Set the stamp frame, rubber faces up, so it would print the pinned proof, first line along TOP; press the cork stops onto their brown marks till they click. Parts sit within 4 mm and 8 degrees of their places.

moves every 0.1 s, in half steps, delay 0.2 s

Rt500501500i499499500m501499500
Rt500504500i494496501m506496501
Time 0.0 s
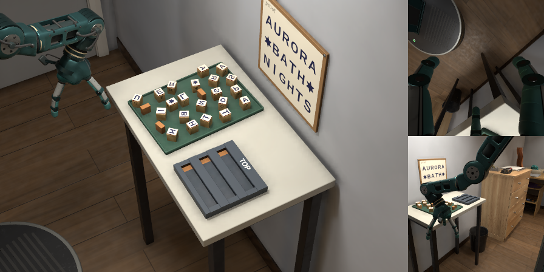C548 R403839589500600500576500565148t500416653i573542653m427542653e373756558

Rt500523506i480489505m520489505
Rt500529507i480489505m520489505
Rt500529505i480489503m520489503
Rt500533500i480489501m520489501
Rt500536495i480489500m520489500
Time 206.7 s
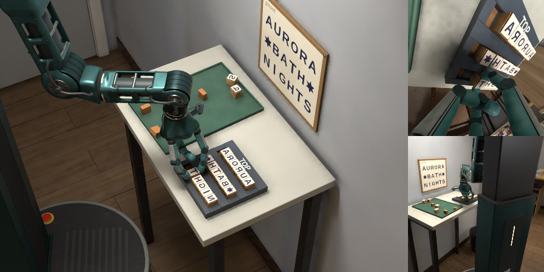C548 R483829515522588459542453422032t500530606i519511657m481511657e412767535

hold
R500502500
hold
hold
hold
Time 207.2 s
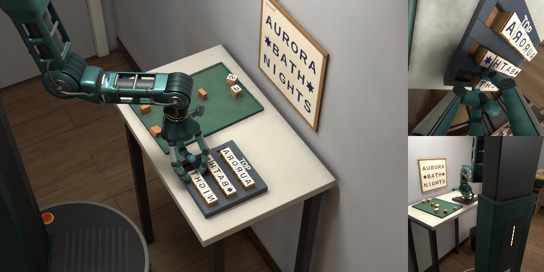C548 R483829515522588459542453422032t500530606i519511657m481511657e413767535

Ri502501500m498501500
Ri504502500m496502500
Ri505503500m495503500
Rm496503500
Ri501501499m499501499
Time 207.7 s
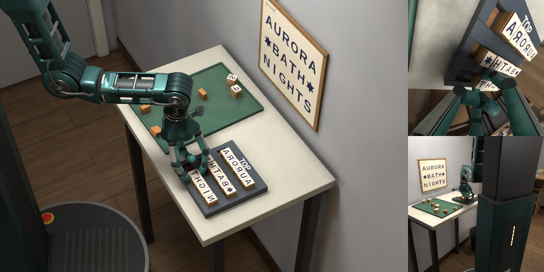C548 R483830515522588459542453422036t500530606i521512657m479512657e413767535

Ri500500497m500500497
Ri501500497m500500497
Ri501501497m500500497
hold
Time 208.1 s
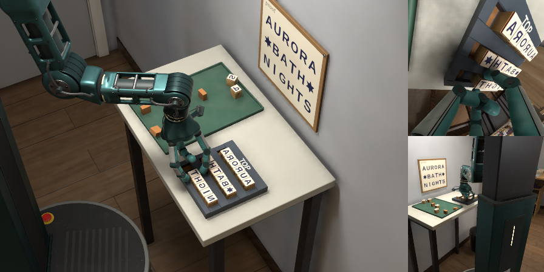C548 R483830515522588459542453422038t500530606i523513655m477513655e413767535

hold
Ri500500499
hold
R500498500
R500490500m499500500
R500480502500498500500
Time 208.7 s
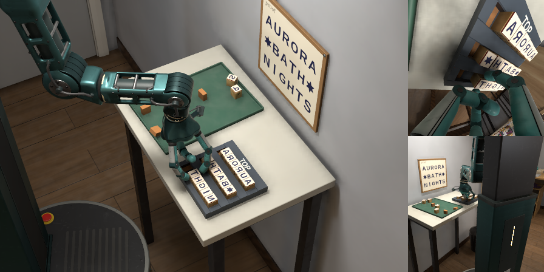C548 R483830515522588459542453422039t500530606i523513653m477513653e413767535

R502476514500490500500
R507476531500476500500
R515486562500452500500
R522496592500428500500
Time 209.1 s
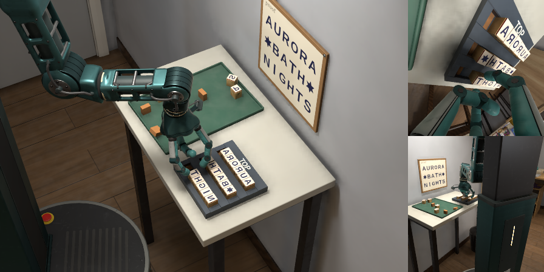C548 R484825517525588460546453425039t500530606i523513652m476514653e412767535

R527500609500414500500
R532500614500408500500
R536500615500406500500
R538500615500406500500
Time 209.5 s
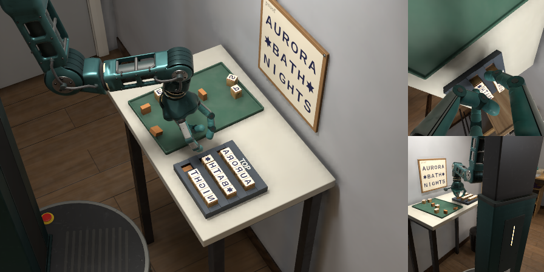C548 R489824537542588478578453460039t500530606i523513652m476514653e412767538

R540500615502408500500
R542500614502408500500
R546500614502406500500
R549500615502406500500
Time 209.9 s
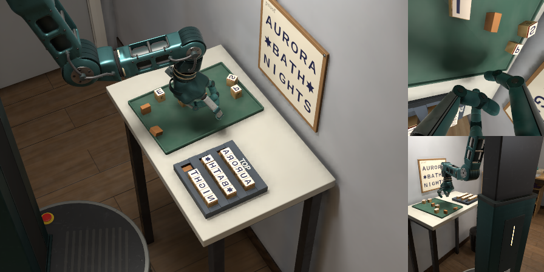C548 R498824563546588511586452520040t500530606i523513652m476514653e421765543

R546502610502412500500
R541504596500424500500
R528508566500448500500
R514510536500472500500
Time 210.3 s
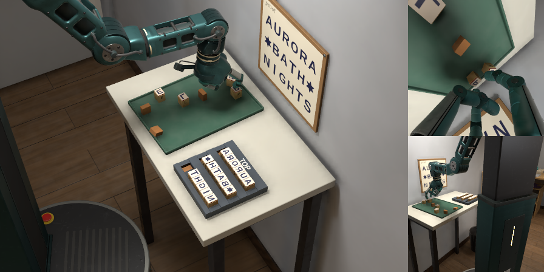C548 R507825588530588538555452569039t500530607i523513652m476514653e437757553

R504506513500488500500
R500500502
hold
hold
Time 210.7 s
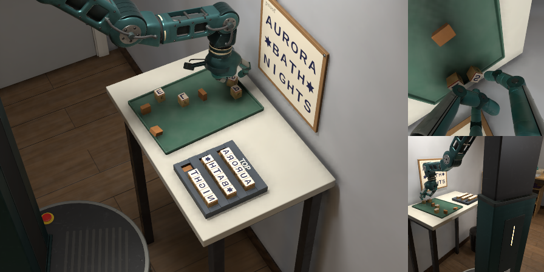C548 R510826596521588543540452578040t500530606i523513652m476514653e447749559

R500512500502500498500
R498520498
R498522498
R500518498
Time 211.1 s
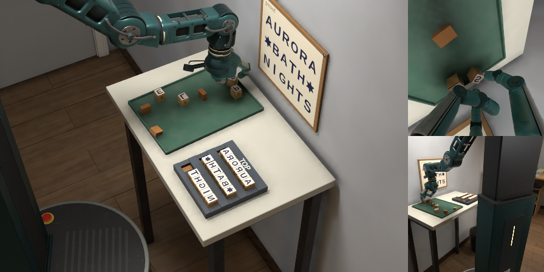C548 R510828595522587544539451578040t500530606i523513652m476514653e446750559

R500512500
R500508500
hold
hold
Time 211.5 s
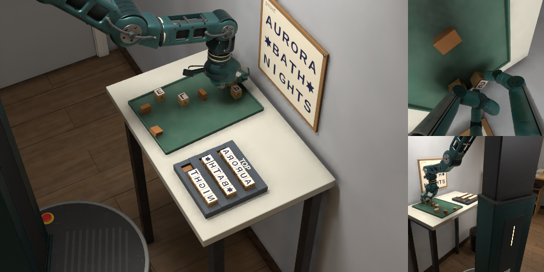C548 R510832595522587544539451578040t500530606i523513652m476514653e447749559

R500500500
hold
Ri491495500m508495499
Ri492495501m509495501
Ri492495501m509495501
Ri491495500m508495501
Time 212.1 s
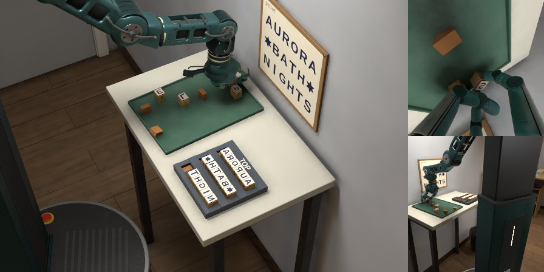C548 R510832595522587544539451578035t500530606i520512653m479512653e447749559

Ri490494499m510494499
Ri489494498m512493497
Ri489494497
hold
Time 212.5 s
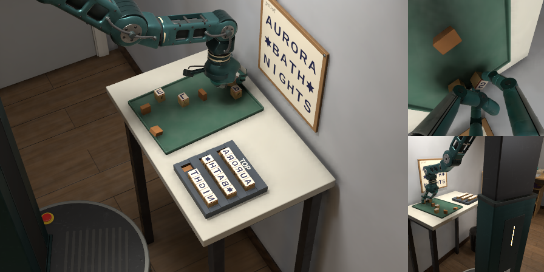C548 R510831595523587544539451578032t500530606i519511656m481511657e447749559

hold
hold
hold
R500492500
R500480500
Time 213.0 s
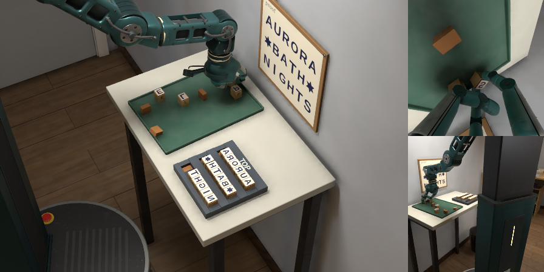C548 R510831595523587544539451578032t500530606i519511657m481511657e447749559

R500466498
R496458490500498500500
R488462466500490500500
R481472438500480500500
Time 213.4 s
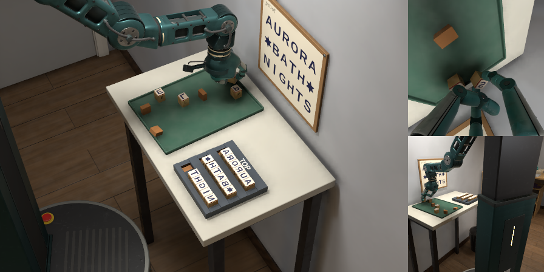C548 R510825594522587544539451578032t500530606i519511657m481511657e444751558

R474486407500468500500
R468496386500462500500
R462502377498458500500
R460502377498458500500
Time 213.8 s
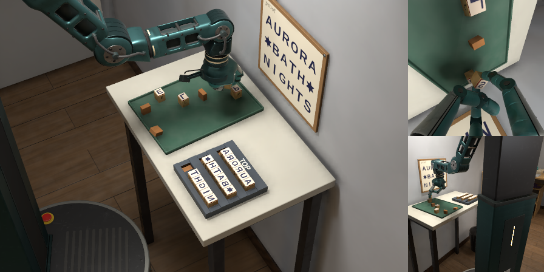C548 R505821579514587547525451584032t500530607i519511657m481511657e439756551

R460500377498458500500
R461500379498458500500
R462500379498456500500
R462500379498456500500
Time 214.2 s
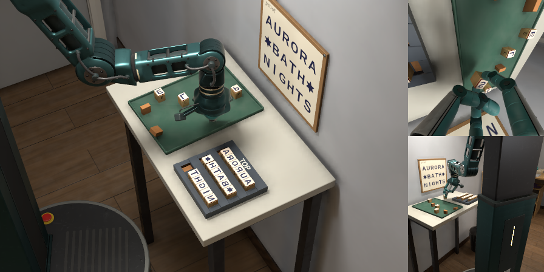C548 R495821549498588548494452587032t500530606i519511657m481511657e430762537

R463502381498458500500
R464502389498460500500
R470500410498468500500
R478502435498476500500
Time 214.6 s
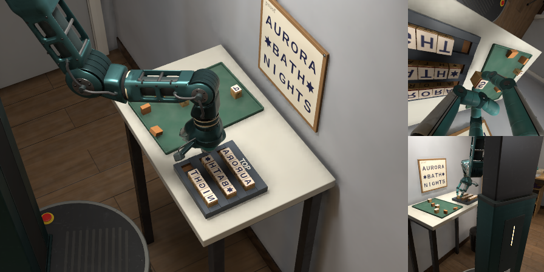C548 R488821526484588545471452583032t500530606i519511657m481511657e428762531

R488512464498486500500
R494520489
R500522500
R500520500
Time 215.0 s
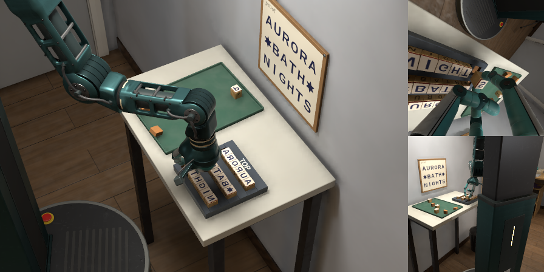C548 R484823514478588542459452578032t500530606i519511657m481511657e427762527

R500512500
hold
hold
hold
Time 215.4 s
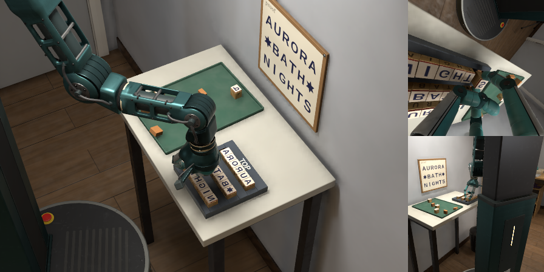C548 R484826514478588542459453578032t500530606i519511657m481511657e427762526

R502502498500498498500
R501506494502498498500
R501510494502498500500
R501510496
R502510498
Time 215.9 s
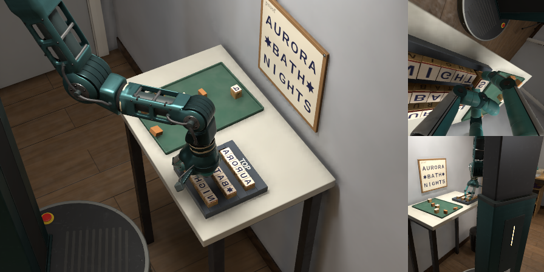C548 R484827513478588542458453577032t500530607i519511657m481511657e427762526

R502508498
R502506498
hold
R502502500
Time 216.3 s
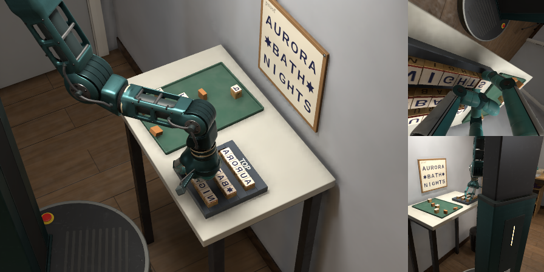C548 R484829513478588542457452577032t500530606i519511657m481511657e428762526

R502502500
hold
R500500500
hold
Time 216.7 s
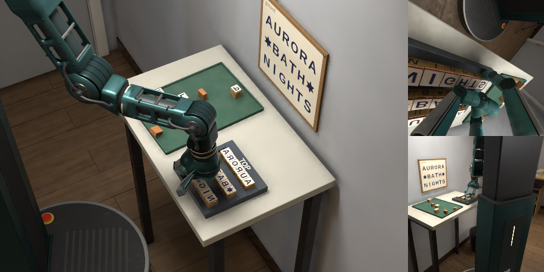C548 R484830513478588542457452577032t500530606i519511657m481511657e429761525

hold
Ri508505499m497502500
Rm495503500
Rm494503500
Ri508505498m496502500
Ri502501497m499500498
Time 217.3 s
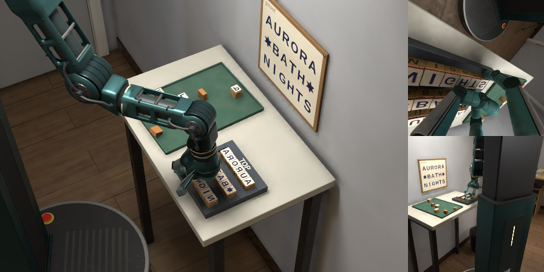C548 R484830513478588542457452577039t500530607i525514656m479512657e429761526

Ri498499497m500500497
Ri495497498m499500497
Rm499500498
Rm499500498
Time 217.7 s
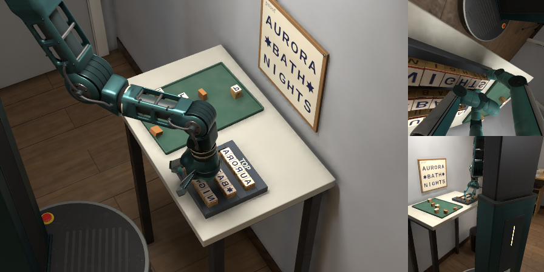C548 R484830513478588542457452577041t500530606i526515653m477513654e429761526

hold
hold
R500492500
R498482500500502500500
R493476507500508500500
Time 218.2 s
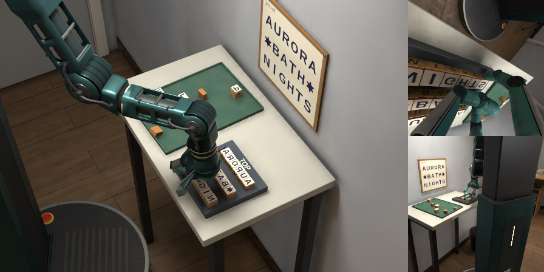C548 R484830513478588542457452577040t500530606i524514653m476514652e428761526

R485474517500518502500
R468484536503540504500
R450494553503564506500
R435500570505580507500
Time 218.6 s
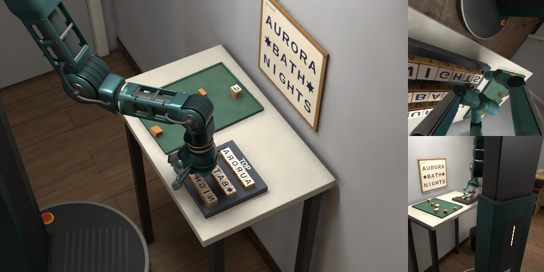C548 R483825514481588543463452580040t500530606i524514653m476514652e426763527

R429502580507588507500
R427502584509590506500
R430502585509588505500
R439506580509582503500
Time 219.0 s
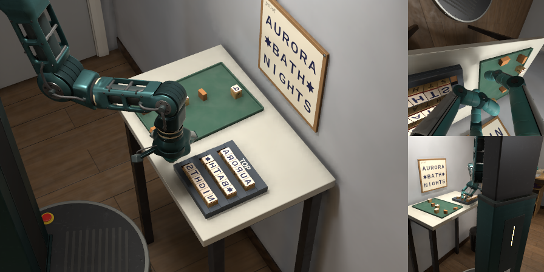C548 R471824529504586551512449585040t500530606i524514653m476514652e408768534

R447510568509570503500
R466512547506548501500
R482514525504526499500
R495510509504510499500
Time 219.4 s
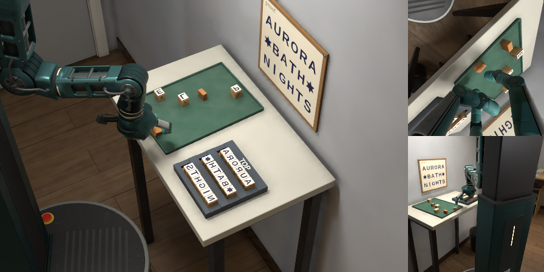C548 R458825545532584544559446560040t500530607i524514653m476514652e384767539

R500504502
hold
hold
R500506502498500502500
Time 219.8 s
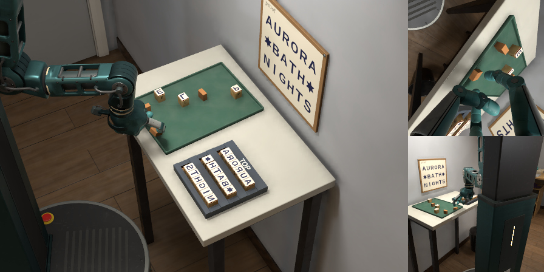C548 R456827548537583541565445552040t500530606i524514653m476514652e380766539

R503514504496502503500
R502518502
R502520500
R500520500
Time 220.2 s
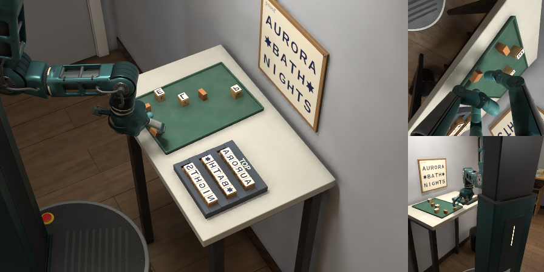C548 R456829549537584540566446552040t500530607i524514653m476514652e380767539

R500518500
R500512500
R500508500
hold
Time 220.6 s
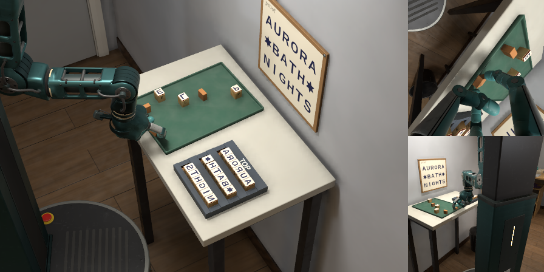C548 R456833549537584540566446552040t500530606i524514653m476514652e381767538

hold
R500500500
hold
Ri492495499m509495500
Ri491495501m508495501
Ri491495501m508495501
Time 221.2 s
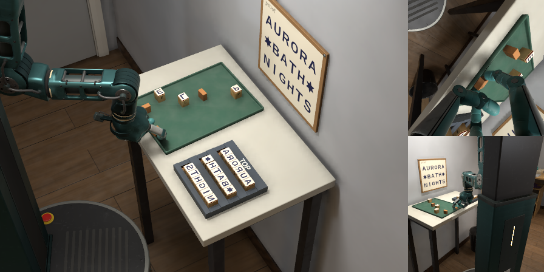C548 R456834549537584540566446552040t500530606i524514653m476514652e381767538

Ri492495501m509495500
Ri491495500m509495500
Ri489494498m511494498
Ri488493497m511494497
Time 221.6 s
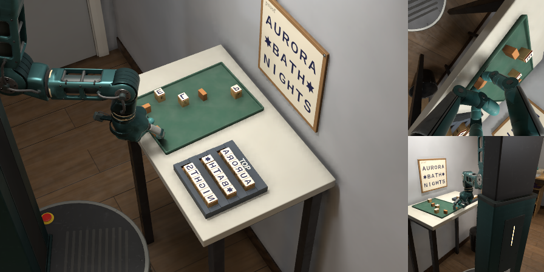C548 R456833549537584540566446552033t500530606i519511656m481511656e381767539

hold
hold
hold
R500494502498500502500
R500482502
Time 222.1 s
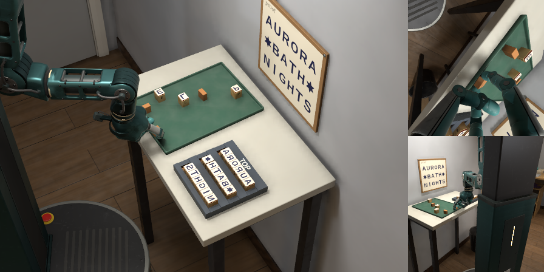C548 R456833549537584540566446552032t500530606i519511657m481511657e381767539

R502466500500500498500
R503454495499496496500
R510456488492484499500
R520464476481472505500
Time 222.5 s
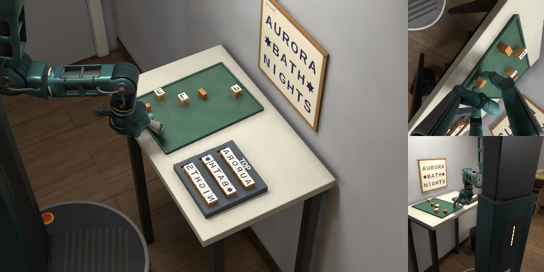C548 R456827548537584540565446553032t500530606i518511657m481511657e380766539

R534476464462456513500
R545486456446442518500
R549490455434438520500
R549492455428438517500
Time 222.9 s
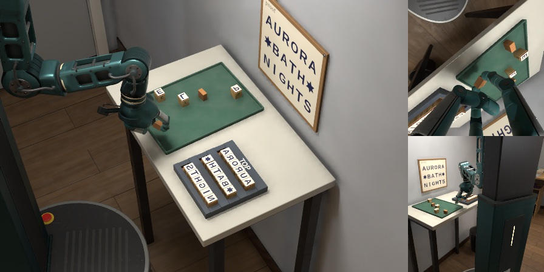C548 R461821542523593529551463577032t500530607i518511657m481511657e388768538

R545492458423438511500
R541492458422436506500
R540494461425434501500
R540498461431436498500
